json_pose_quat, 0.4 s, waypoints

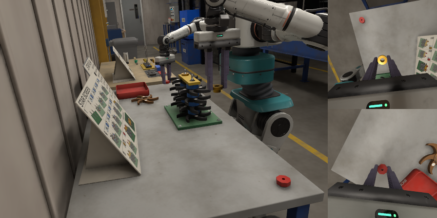R 352 -440 857, 0 0 -100, 88 47 0, 34. L 356 419 1048, 0 1 -100, 100 0 0, 35. Base. Camera 657 1160 1272, -16 -92 -35, -98 20 -8
{"right": {"position": [0.352, -0.440, 0.857], "rotation": [0.001, 0.514, 0.858, 0.000], "gripper": 0.034}, "left": {"position": [0.356, 0.419, 1.048], "rotation": [0.001, -0.708, -0.706, -0.004], "gripper": 0.035}, "base": [0.000, 0.000, 0.000]}

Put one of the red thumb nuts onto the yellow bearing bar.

{"right": {"gripper": 0.024}, "left": {"position": [0.349, 0.274, 1.049], "rotation": [-0.002, -0.709, -0.705, 0.001], "gripper": 0.000}}
